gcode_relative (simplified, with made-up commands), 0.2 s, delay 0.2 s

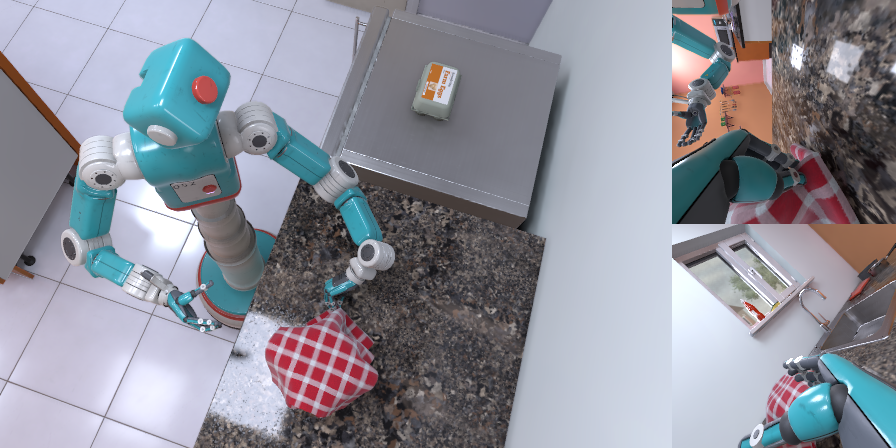R 350 -9 1132, 8 97 25, 100 -8 -1, 63, tips 10 -8 81, 14 69 82, 3 70 83, -8 70 80, -19 69 68. L 378 226 954, 61 -20 -76, 33 95 1, 0, tips 10 -23 83, 14 -33 83, 2 -32 84, -8 -30 80, -17 -30 72. Camera 614 129 2122, -34 12 -93, 27 96 3

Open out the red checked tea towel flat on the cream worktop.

T2 G91 G1 X2.1 Y-1.0 Z11.1 A-0.2 B-0.2 C0.0 S0.0
